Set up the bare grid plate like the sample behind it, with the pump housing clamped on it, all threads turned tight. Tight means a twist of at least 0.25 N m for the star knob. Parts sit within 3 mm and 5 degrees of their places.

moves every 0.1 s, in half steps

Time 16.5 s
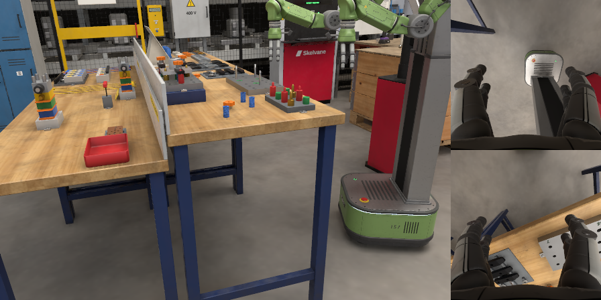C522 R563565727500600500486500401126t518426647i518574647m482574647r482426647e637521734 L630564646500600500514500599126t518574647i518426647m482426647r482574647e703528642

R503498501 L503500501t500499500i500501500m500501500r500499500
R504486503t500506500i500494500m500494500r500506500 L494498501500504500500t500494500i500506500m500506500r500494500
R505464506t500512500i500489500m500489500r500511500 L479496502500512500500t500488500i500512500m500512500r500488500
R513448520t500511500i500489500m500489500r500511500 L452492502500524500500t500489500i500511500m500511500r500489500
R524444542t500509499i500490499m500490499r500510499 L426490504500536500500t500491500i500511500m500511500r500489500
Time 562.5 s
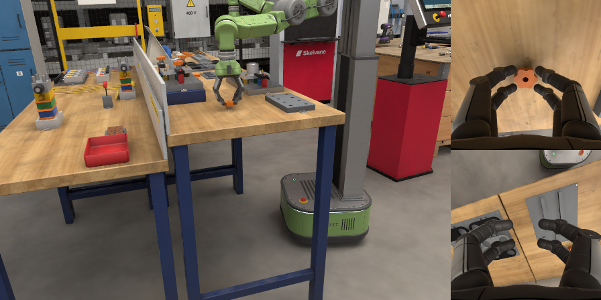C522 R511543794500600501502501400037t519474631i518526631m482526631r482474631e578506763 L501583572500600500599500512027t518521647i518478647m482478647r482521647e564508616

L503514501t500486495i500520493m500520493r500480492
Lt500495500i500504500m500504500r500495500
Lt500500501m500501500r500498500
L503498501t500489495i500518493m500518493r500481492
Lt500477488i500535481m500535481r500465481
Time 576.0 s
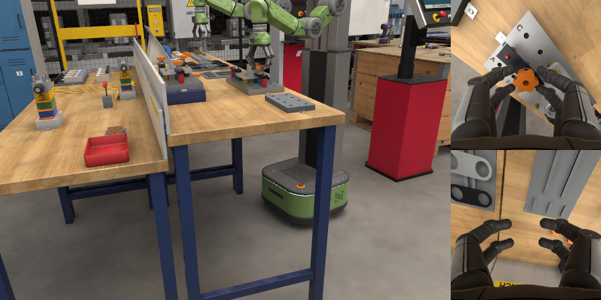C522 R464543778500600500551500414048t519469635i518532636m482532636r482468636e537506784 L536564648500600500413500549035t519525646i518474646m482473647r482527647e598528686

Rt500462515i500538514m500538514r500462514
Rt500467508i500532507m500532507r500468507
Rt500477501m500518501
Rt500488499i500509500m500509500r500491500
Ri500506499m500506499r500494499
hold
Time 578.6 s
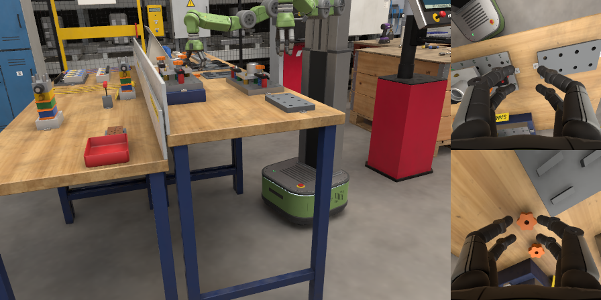C522 R456576736500600500596500472038t519472647i518526647m482526647r482474647e527517767 L559545617500600501512501401036t519526646i518474646m482473647r482527647e604505676

L527490470498432501500
L520492478500448500500e501494484
Re495492498 L513494486500466500500e496504488
Re497492499 L506496495e496500493
hold
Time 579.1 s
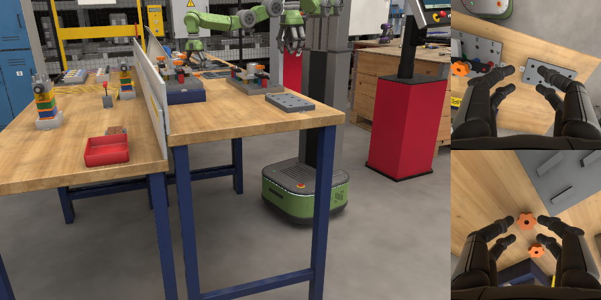C522 R456576736500600500596500472038t519473647i518527647m482527647r482473647e527516767 L564543611499600500551500414036t519526646i518474646m482473647r482527647e605504673

hold
L501500502500500500500
hold
hold
R503516501499498498500
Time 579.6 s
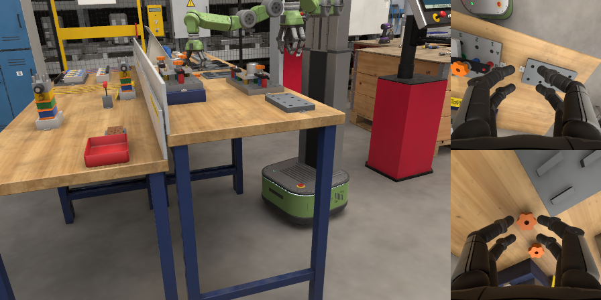C522 R456576736500600500596500472038t519473647i518527647m482527647r482473647e528516767 L564544611500600500551500414036t519526646i518474646m482473647r482527647e605504673

R505534502t500504500i500497500m500497500r500503500
R504542503t500509500i500491500m500492500r500508500
R501536502t500504500i500497500m500497500r500503500
R501522502t500510497i500486496m500486496r500514496
R503506501t500503500i500497500m500498500r500502500
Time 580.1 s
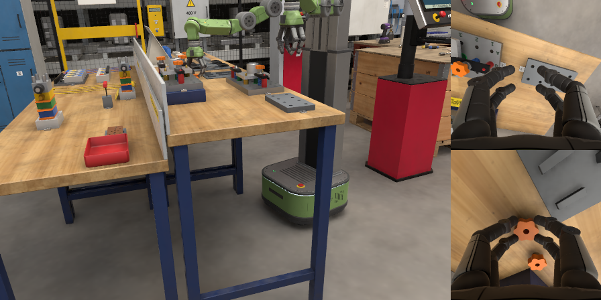C522 R457585736501600500596499473023t519481646i518520646m482520646r482480646e527519767 L564544611500600500551500414036t519526646i518474646m482473647r482527647e605504673

Ri500500501
Rt500511496i500485495m500485495r500516495
Rt500523488i500467482m500467483r500533483
Rt500528484i500460475m500460476r500539476
Rt499525486i500463478m500464478r500536479
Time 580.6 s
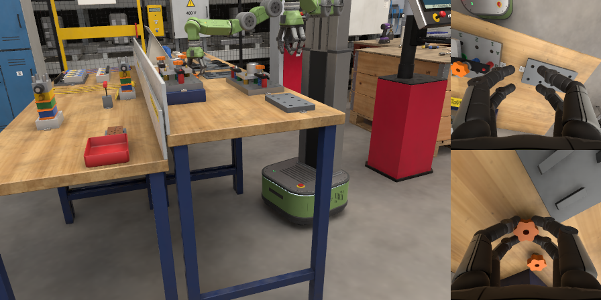C522 R457585736501600500596499473016t519485645i518517645m482517645r482484645e528519767 L564544611500600500551500414036t519526646i518474646m482473647r482527647e605504673

Rt499524487i500464479m500465479r500535480
R501494502
R503480501m500464479
R504460500500496500500
R512440496500488500500
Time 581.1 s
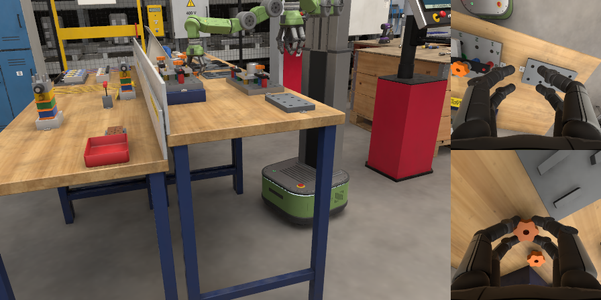C522 R457581736500600500597500474016t519485645i518517645m482517645r482484645e528518767 L564544611500600500551500414036t519526646i518474646m482473647r482527647e605504673

R521430494500478500500
R537440485500458500500
R553458477500440500500
R564474472502428499500
R568480470502422499500
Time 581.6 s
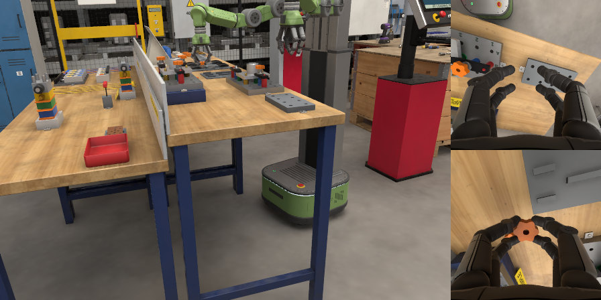C522 R468568731500600500599500517016t519485645i518517645m482516645r482484645e536515767 L564544611500600500551500414036t519526646i518474646m482473647r482527647e605504673

R570484471499422498500
R570484471499422498500
R568484470500420500500
R568482470500420500500
R568482470499422498500
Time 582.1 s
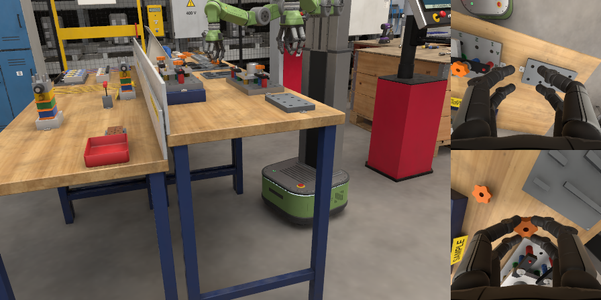C522 R486563722499600500562501579014t520486645i518516645m482515645r482485645e548513768 L564544611500600500551500414036t519526646i518474646m482473647r482527647e604504673

R569484472501422497500
R569484472502422499500t498523488m501466480e530498501
R568484470500422500500i501465480m501466480r501533481e528508502
R568484470499420498500t498522488i501465480m501466480r501533481e525508501
R569484472499420498500i501465480m501466480r501533481e522502500
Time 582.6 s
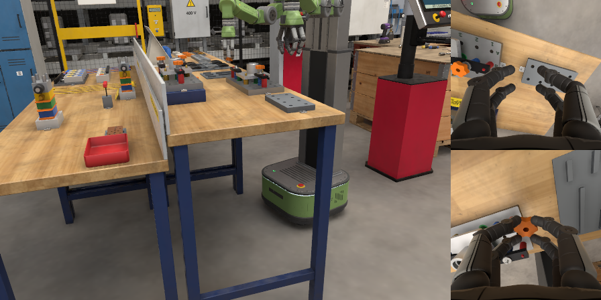C522 R504559714499600500493500600014t519486645i518516645m482515645r482485645e556513769 L564544611500600500551500414036t519526646i518474646m482473647r482527647e604504673

R569484472499422498500i501465480m501467480r501533481e520502499
R568482470500422500500e518502495
R568484470500422500500e516500496
R569484472501422497500e516498496
R569482472501420497500i501465479m501466479r501533480e514494493
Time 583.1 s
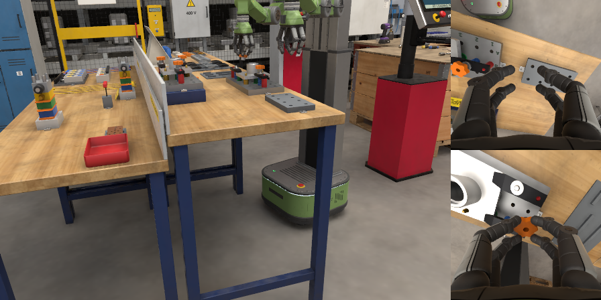C522 R522555706499600500428499570014t519486645i518516645m482515645r482485645e562513769 L564544611500600500551500414036t519526646i518474646m482473647r482527647e604504672

R564486472500424500500e514494493 L502498504
R553504477500436500500
R540524486499454498500
R521530494499476498500t498523488i501464479m501465479r501534480
R506526499499492498500
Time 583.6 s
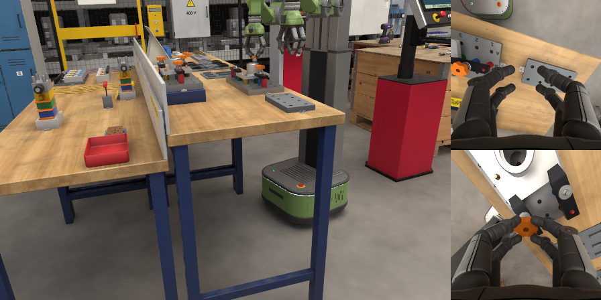C522 R535557700499600500404499526014t519486645i518516645m482515645r482485645e565514768 L564544611500600500551500414036t519526646i518474646m482473647r482527647e604504673

R501518502
R502512504
R502506504i501465479m501466479r501534480
Ri501465479m501466479r501534480
R501508502500500500500i501465480m501466479r501533481
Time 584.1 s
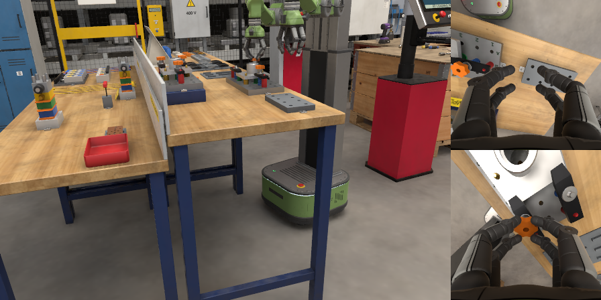C522 R535560700500600500403500526014t519486645i518516645m482515645r482485645e565515768 L564544611500600500551500414036t519526646i518474646m482473647r482527647e604504673

Ri501465480m501466479r501533481
Ri501465480m501465479r501533481
Ri501465480m501465479r501533481
Ri501465480m501465479r501533481
Ri501465480m501465479r501533481
Rt498522489i501465480m501466479r501533481
R502504504i501465480m501466479r501533481
R502502504i501465480m501466479r501533481
R501498502i501465480m501466479r501533481
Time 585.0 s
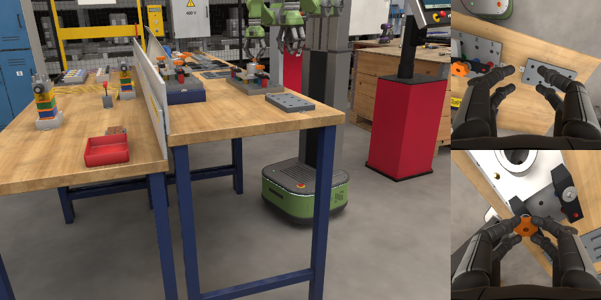C522 R535560700500600500403500525014t519486645i518516645m482515645r482485645e565515768 L564544611500600500551500414036t519526646i518474646m482473647r482527647e604504672

R502496504i501465480m501466479r502533481
Ri502465480m501466479r502533481
R502496504i502465480m502466479r502533481
Ri502465480m502466479r502533481
Ri502465480m502466479r502533481
R499498503i502465480m502466479r502533481
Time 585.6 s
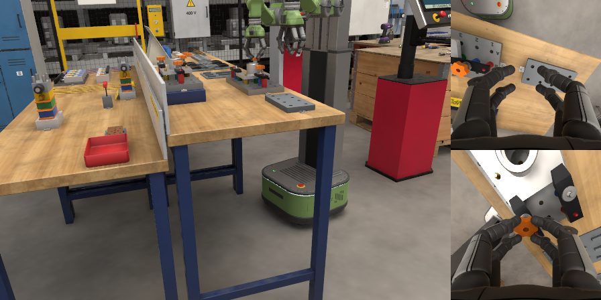C522 R535559700500600500403500526014t519486645i518516645m482515645r482485645e565515768 L564544611500600500551500414036t519526646i518474646m482473647r482527647e605504673

Ri502465480m502466479r502533481
Ri502465480m502466479r502533481
Ri502465480m502466479r502533481
Ri502466480m502466479r502533481
Ri502466480m502466479r502533481
Ri502466480m502466479r502533481
Ri502465480m502466478r502533480
R501500502504500500500i502465480m502466478r502533480
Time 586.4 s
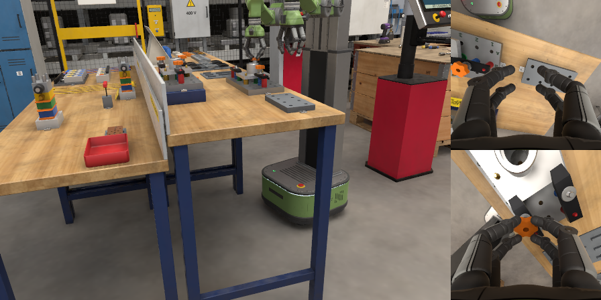C522 R535559700500600501403500526014t519486645i518516645m482515645r482485645e565515768 L564544611500600500551500414036t519526646i518474646m482473647r482527647e604504673

R501500502510500497500i502465480m502466478r502533480
R502498499514500497500i502465480m502466478r502533480
R502498499516500496500i502465480m502466478r502533480
R500498500516500496500i502465480m502466478r502533480
R500498500513500498500i502465480m502466478r502533480
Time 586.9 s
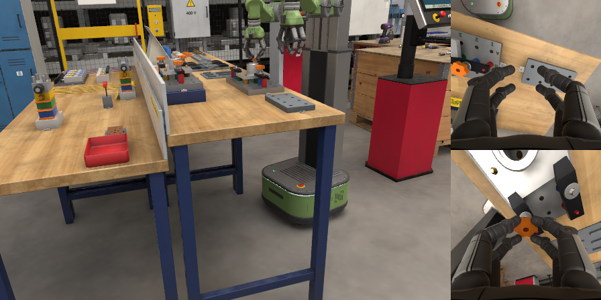C522 R535559700503599514403499526014t519486645i518516645m482515645r482485645e563510762 L564544611500600500551500414036t519526646i518474646m482473647r482527647e604504673

R500498500508500498500i502465480m502466478r502533480
R501498502506500499500i502465480m502465478r502533480
Ri502465480m502465478r502533480
R502500504502500499500i502465480m502465478r502533480
Ri502466480m502465478r502533480
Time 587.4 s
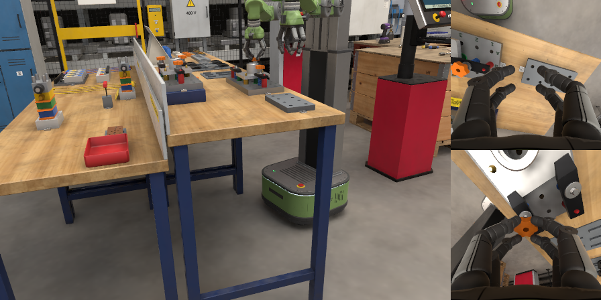C522 R535559699504598519403499526014t519486645i518516645m482515645r482485645e562507759 L564544611500600500551500414036t519526646i518474646m482473647r482527647e605504673

Ri502466480m502465478r502533480
Ri502466480m502465478r502533480
Ri502465480m502465478r502533480
Ri502465480m502465478r502533480
Ri502465480m502465478r502533480
Ri502466480m502465478r502533480
Rt498521490i502466480m502465478r502533481
Ri502466480m502465478r502533481
R499500503502500499500i502466480m502465478r502533480
Ri502466480m502466478r502533480
R499504503502500499500i502466481m502466479r502533481
R499508503i502466481m502466479r502533481
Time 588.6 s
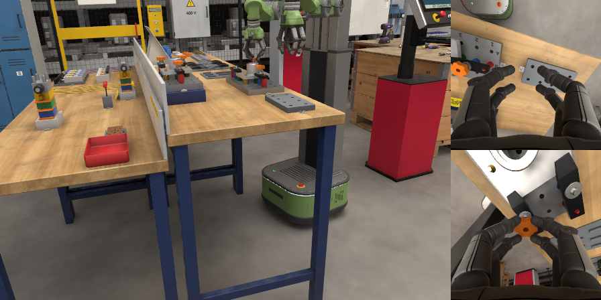C522 R535560699505598520403499526015t519485645i518516645m482515645r482485645e561507758 L564544611500600500551500414036t519526646i518474646m482473647r482527647e605504673

R501510502i502466481m502466479r502533481
R502498504i502467481m502466479r502532481
Ri502467481m502466479r502532481
Ri502467481m502466479r502532481
Ri502467481m502466478r502532481
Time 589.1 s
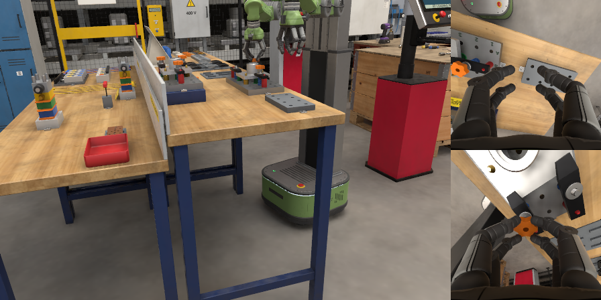C522 R535560699505598520403499526015t519485645i518516645m482515645r482485645e561507758 L564544611500600500551500414036t519526646i518474646m482473647r482527647e605504673

Ri502467481m502466478r503532481
Ri502467481m502466478r503532481
Ri503467482m502466479r503532482
Rt498521490i503467482m502466479r503532482
R500498500i503467482m503466479r503532482
R500500500i503467482m503467479r503532482
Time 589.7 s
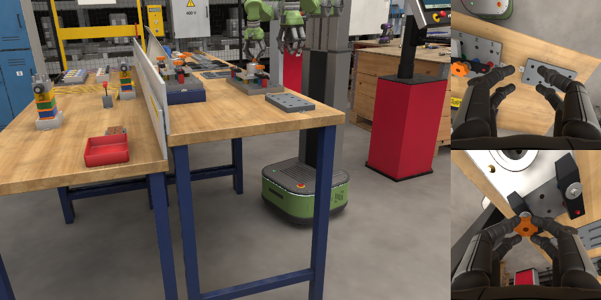C522 R535560699505598520403499526015t519485645i518516645m482515645r482485645e561507758 L564544611500600500551500414036t519526646i518474646m482473647r482527647e604504673

R501504502i503467482m503467479r503532482
R500504504i503468482m503467479r503532482
R500504504i503468482m503467479r503531482
R502498504t499522488m500469482r500532481
hold
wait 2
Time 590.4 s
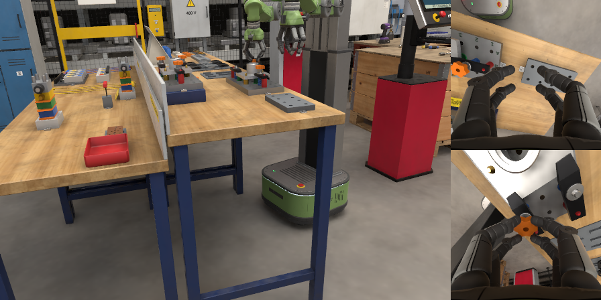C522 R535561699505598520403499525015t519485645i518516645m482515645r482485645e561508758 L564544611500600500551500414036t519526646i518474646m482473647r482527647e605504673

hold
hold
R500498504498516501500t499522488i500467481m500468481
R498498505498532501500t499523488i500466481m500467480r500533480
R498500505500540500500
R498500505500540500500e494502501
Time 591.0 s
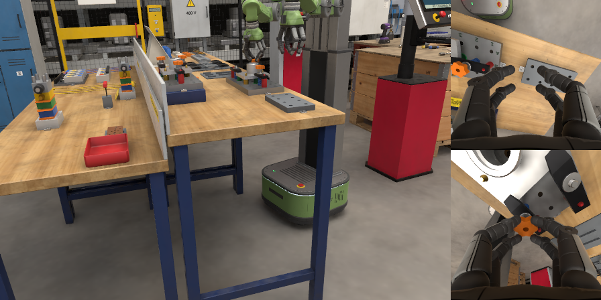C522 R535561699509598519411499546015t520485645i518516645m482515645r482485645e560509758 L564544611500600500551500414036t519526646i518474646m482473647r482527647e605504673

R498500505498540501500
R498500505498540501500
R498500505500540500500
R500500504500540500500
R500500504498540501500e497504508 Le499502498
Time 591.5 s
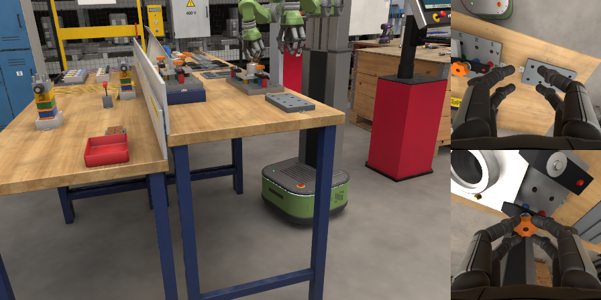C522 R534561699515598514434499575015t520485645i518516645m482515645r482485645e559511759 L564544611500600500551500414036t519526646i518474646m482473647r482527647e605504673

R501500506498536501500
R500500504500528500500
R500500504500518500500
R500500504498514501500
R500500504498514501500
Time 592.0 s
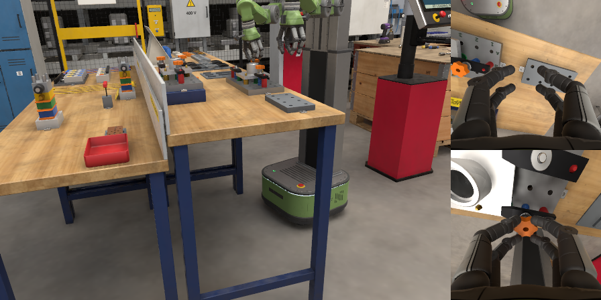C522 R534561699518598510452500587015t520485645i518516645m482515645r482485645e559512760 L564544611500600500551500414036t519526646i518474646m482473647r482527647e605504673

R500500504500512500500
R500500504500514500500
R500500504498524501500
R501500506498534501500
R501500506500538500500
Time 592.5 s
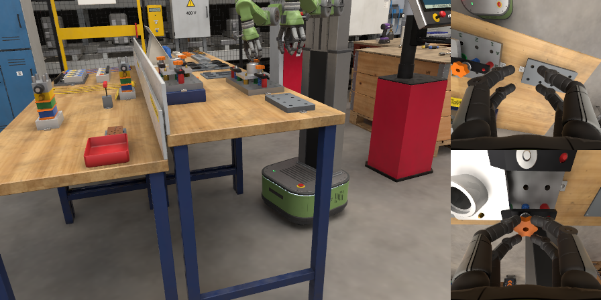C522 R534561699520598506472500596015t520485645i518516645m482515645r482485645e559514762 L564544611500600500551500414036t519526646i518474646m482473647r482527647e604504673

R501500506500540500500
R501500506500540500500
R501500506500538500500
R501500506500538500500
R501500506498540501500
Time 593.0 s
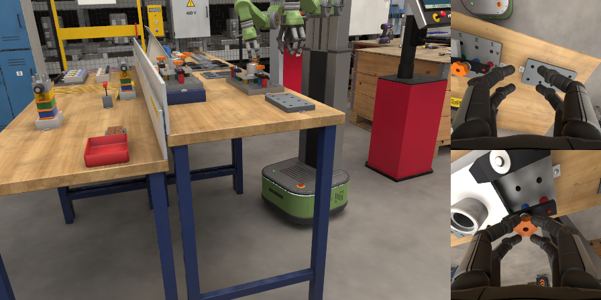C522 R534561700521598499507500600014t520485645i518516645m482515645r482485645e559519764 L564544611500600500551500414036t519526646i518474646m482473647r482527647e605504673

R501500506498540501500
R501500506500540500500
R500500504500538500500
R502500504501536502500
R502500504501524502500
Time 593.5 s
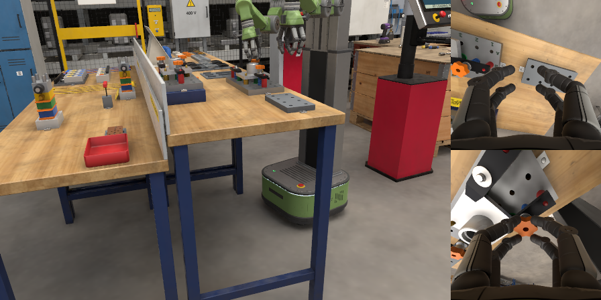C522 R534561700519598492541500591014t520485645i518516645m482515645r482485645e561525767 L564544611500600500551500414036t519526646i518474646m482473647r482527647e604504673

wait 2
Rt499517492i500474487m500475487r500526487
Rt500506498i500490497m500491497r500509497
Rt500499500i500501500m500501500r500499500
R500500504t500499500i500501500r500498500
Rt500499500i500501500m500503500r500497500
Rt500498500i500502500m500503500r500497500
Rt499494500i500506500m500507500r500493500
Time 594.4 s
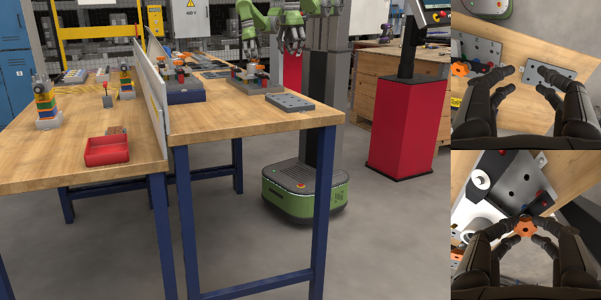C522 R534561700519598492542500591020t520482645i518518645m482517645r482482645e561525767 L564544611500600500551500414036t519526646i518474646m482473647r482527647e604504673

Rt499491501i500508501m500508501r500490501
Rt499494501m500507501r500492501
Rt499497501r500496501
hold
R503500501503500505500
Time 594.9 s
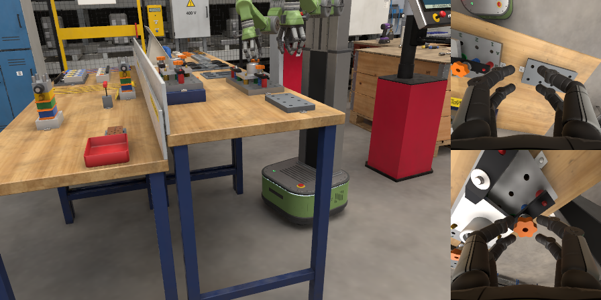C522 R534561700519598492542500591035t519474647i518525646m482525646r482473646e561526767 L564544611500600500551500414036t519526646i518474646m482473647r482527647e604504673

R504504500506500512500t500499500m500501500
R505506502507500519500e511496499
R505506502507502519500i500501500
R505504502506502515500
R503502501504500512500
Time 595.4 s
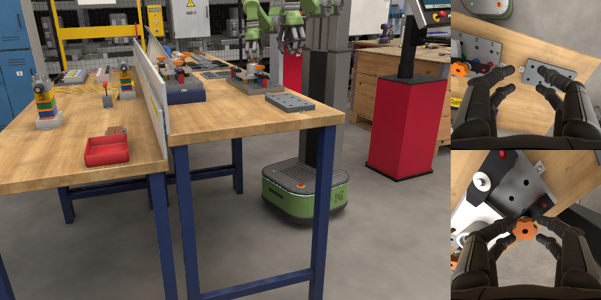C522 R535563700505600498543500590037t519473647i518526646m482526646r482473647e564525767 L564544611500600500551500414036t519526646i518474646m482473647r482527647e605504673

R501502502504500507500
R501500502503500505500
hold
R502500504
hold
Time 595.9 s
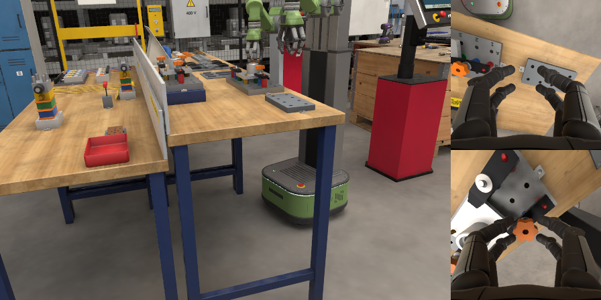C522 R535563700501600500543500590037t519473647i518526646m482526646r482473647e564525767 L564544611500600500551500414036t519526646i518474646m482473647r482527647e604504673

R501500502501500502500
hold
Re502478508
hold
R502498504
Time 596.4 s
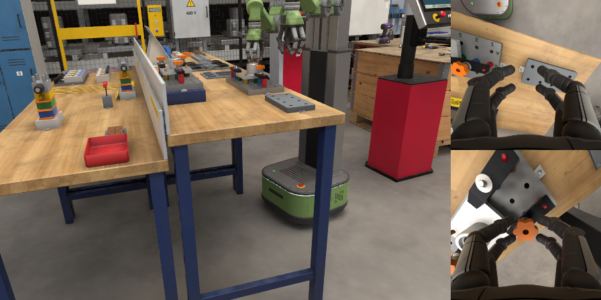C522 R535563700500600500543500590037t519473647i518526646m482526646r482473647e564524767 L564544611500600500551500414036t519526646i518474646m482473647r482527647e604504673

hold
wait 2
Rt500506500i500495500m500495500r500505500
Rt500511500i500490500m500490500r500511500
Rt500504499i500495499m500495499r500506499
Rt500514495i500480493m500480493r500521493
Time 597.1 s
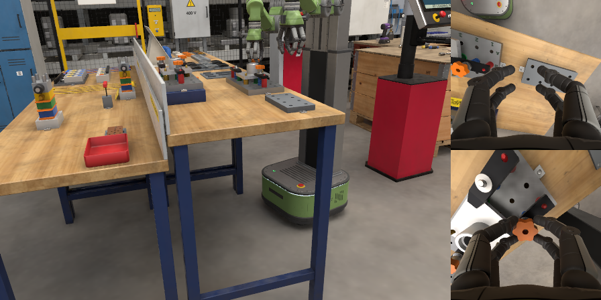C522 R535563700500600500543500590023t519481647i518520646m482519646r482480647e564524767 L564544611500600500551500414036t519526646i518474646m482473647r482527647e604504673

Rt500524488i500467483m500467483r500534482
Rt500526487i500466481m500465481r500536479
Rt500521490i500470485m500470484r500532483
Rt499519491i500473487m500473486r500529485
Rt499522489i500470484m500469483r500533482
Rt499519492i500473487m500473487r500529486
Rt499519491
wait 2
R500496504
hold
Rt500521490i500472485m500471485r500531483
Rt500523488i500468482m500467481r500535480
Rt499526486i500464479m500463478r500539477
R500496504498508501500t499527485i500463477m500462477r500540475
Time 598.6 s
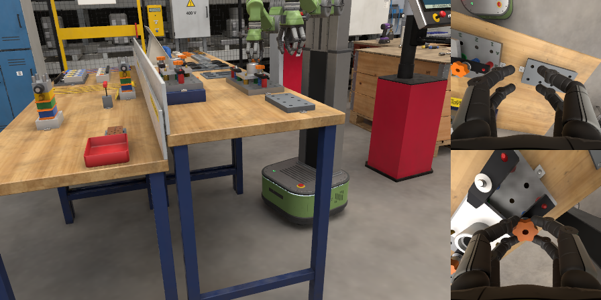C522 R535563700500600500543500590016t519484645i518515645m482516645r482483645e565525767 L564544611500600500551500414036t519526646i518474646m482473647r482527647e605504673

R500494504498546501500
R500496504500588500500
R500496504500610500500
R500496504500614500500
R500496504500616500500
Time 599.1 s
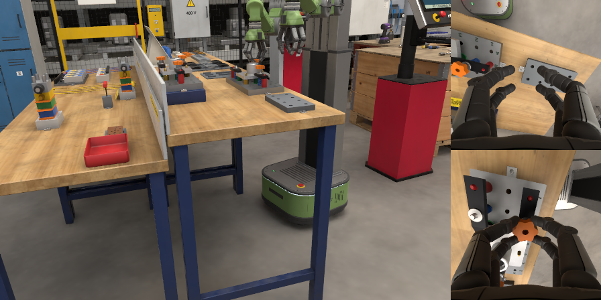C522 R535563700500600500593500538016t519484645i518515644m482516645r482483645e564528766 L564544611500600500551501414036t519526646i518474646m482473647r482527647e605504673

R500494504500616500500
R500496504498616501500
R498496505498614501500
R498494505500614500500
R498496505500614500500
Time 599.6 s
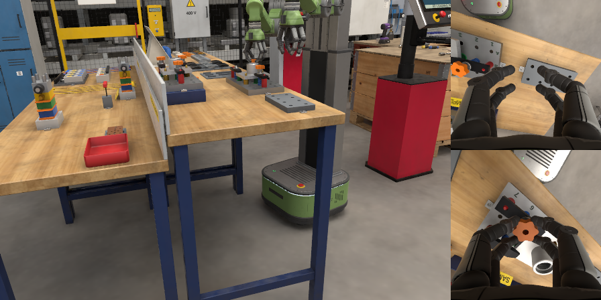C522 R535564700500600500579500439016t519484645i518515645m482516645r482483645e564529766 L564544611500600500551501414036t519526646i518474646m482473647r482527647e605504673

R498496505500616500500
R499494507500616500500
R499496507500614500500
R501496506500614500500i500462477m500461476
R501496506500616500500
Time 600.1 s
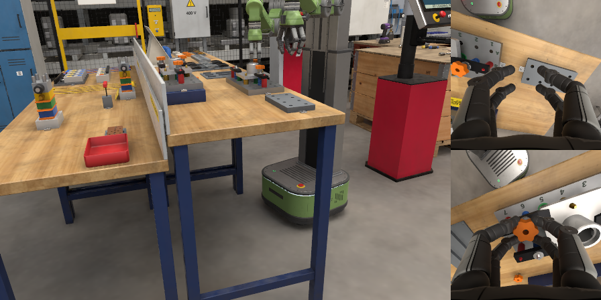C522 R535564699500600500486500401016t519484645i518516645m482516645r482484645e564529766 L564544611500600500551501414036t519526646i518474646m482473647r482527647e605504673

R501496506500614500500
R501496506500614500500
R501496506500616500500t499520490i500470484m500469483r500531483
R501496506500616500500t500507497i500489496m500489496r500512496
R501496506500606500500t500499500i500500501m500500501r500500501
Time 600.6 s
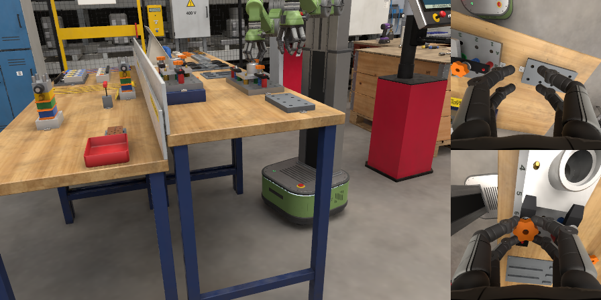C522 R535564699500600500407500463017t519483645i518516645m482517645r482483646e564529766 L564544611500600500551500414036t519526646i518474646m482473647r482527647e605504673

R501496506500568500500t500499500i500501500m500501500r500499500
R501496506500526500500t500499500i500501500m500501500r500499500
Rt500499499i500501499m500501499r500499499
Rt500495500i500505500m500505500r500494500
Rt499493500i500507500m500506500r500494500
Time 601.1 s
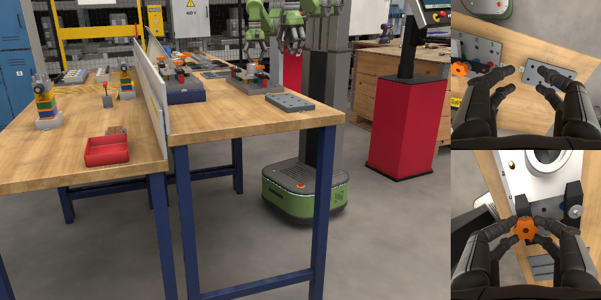C522 R535563700500600500400500492025t519479645i518520646m482520646r482480646e564529766 L564544611500600500551500414036t519526646i518474646m482473647r482527647e605504673

Rt499494501i500507501m500506501r500494500
R501500502i500504501r500497500
R501500502t500499501
R501500502500474500500
R502498504500428500500
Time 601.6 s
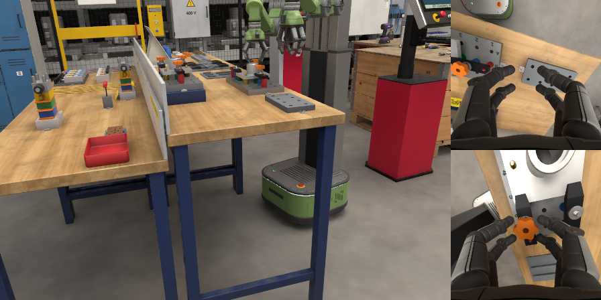C522 R535563700500600500401500485038t518473646i518527647m482526646r482474646e564528766 L564544611500600500551500414036t519526646i518474646m482473647r482527647e604504673

R500498504500394500500
R499498503500382500500
R501500502500380500500
R502500504500380500500
R501498502498380501500
